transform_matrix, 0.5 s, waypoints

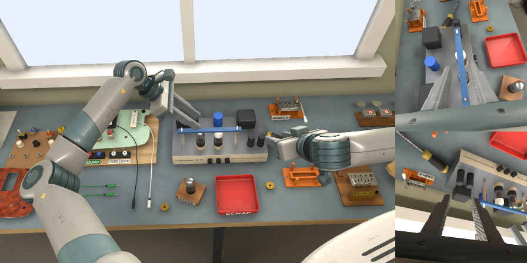R 592 -52 207, 67 21 -71, -30 95 0, 43. L 672 190 201, 1 -64 -76, -100 -2 0, 38. Base. Camera 39 163 957, 61 2 -79, 0 -100 -3
right matrix: -0.676 -0.298 0.674 0.592 -0.209 0.954 0.213 -0.052 -0.707 0.003 -0.708 0.207; gripper: 0.043
left matrix: 0.016 -1.000 0.013 0.672 -0.764 -0.021 -0.645 0.190 0.645 0.000 -0.764 0.201; gripper: 0.038
base: 0.000 0.000 0.000

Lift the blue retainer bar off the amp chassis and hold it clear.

right matrix: -0.676 -0.299 0.673 0.591 -0.210 0.954 0.212 -0.052 -0.706 0.002 -0.708 0.207
left matrix: 0.016 -1.000 0.013 0.673 -0.764 -0.020 -0.645 0.149 0.645 0.000 -0.764 0.152
